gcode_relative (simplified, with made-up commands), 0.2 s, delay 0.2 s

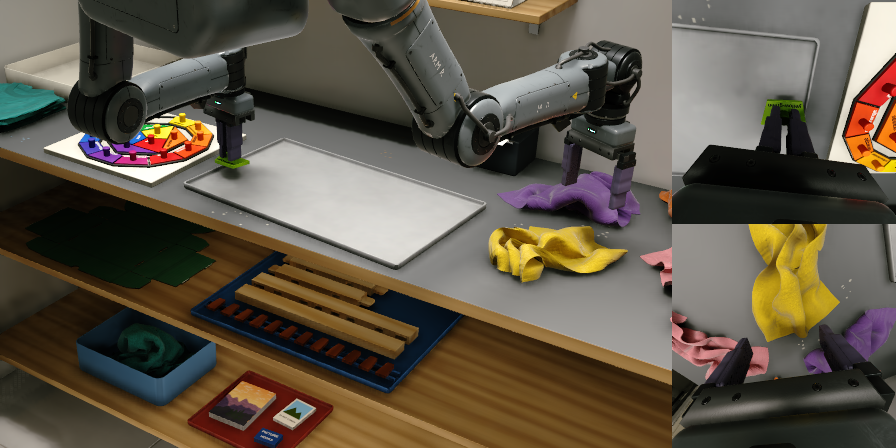R 606 -236 124, 0 0 -100, 15 99 0, 94. L 327 397 55, 0 0 -100, -9 100 0, 13. Base. Camera -629 -980 768, 59 66 -46, 75 -66 2

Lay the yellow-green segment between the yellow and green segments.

T2 G91 G1 X4.4 Y43.6 Z3.2 A0.2 B0.0 C4.4 S0.3
